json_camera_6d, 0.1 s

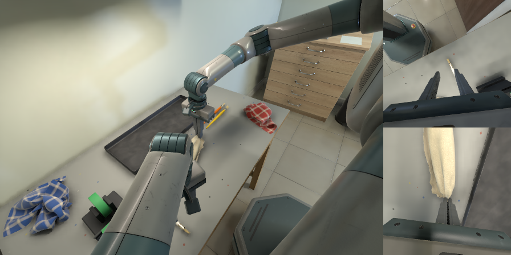R 34 31 828, 6 71 70, -81 -37 46, 3. L -25 236 520, 5 74 67, -83 40 -38, 46. Base. Camera 1378, -5 -74 -67
{"right": {"position": [0.034, 0.031, 0.828], "rotation": [-0.585, 0.594, -0.552, -0.808, -0.373, 0.455], "gripper": 0.003}, "left": {"position": [-0.025, 0.236, 0.520], "rotation": [0.556, 0.541, -0.632, -0.830, 0.404, -0.385], "gripper": 0.046}, "base": [0.000, 0.000, 0.000]}

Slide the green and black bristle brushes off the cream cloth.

{"right": {"position": [0.034, 0.032, 0.829], "rotation": [-0.585, 0.594, -0.552, -0.808, -0.373, 0.455], "gripper": 0.000}, "left": {"position": [-0.033, 0.218, 0.530], "rotation": [0.399, 0.603, -0.690, -0.916, 0.302, -0.265], "gripper": 0.048}, "base": [0.000, 0.000, -0.001]}
